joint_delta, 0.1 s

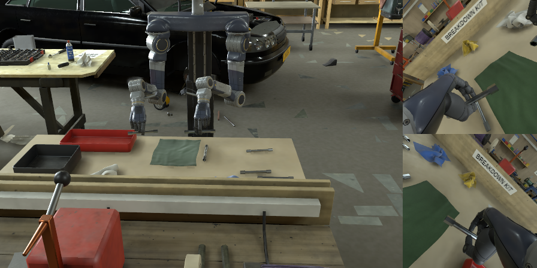R joints 57 7 -45 110 18 -80 -19, 450 -249 929, 0 0 -100, 99 17 0, 4, tips 17 33 107, 18 58 108, 6 45 63, -10 43 56, -22 42 51. L joints -28 8 -8 109 -18 -84 29, 421 24 936, 0 0 -100, -100 7 0, 10, tips 16 -33 124, 24 -57 125, 6 -58 124, -10 -43 56, -22 -41 51. Torso joints 673. Base. Camera 2168 138 1744, -90 -5 -43, -5 100 -1

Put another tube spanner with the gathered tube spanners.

R510540520468540498480496t500506497i501493497m500499500r500499500l501499501 L474541483443481502555490t507461480i495523489m500514493r500500500l501500500 B500500500
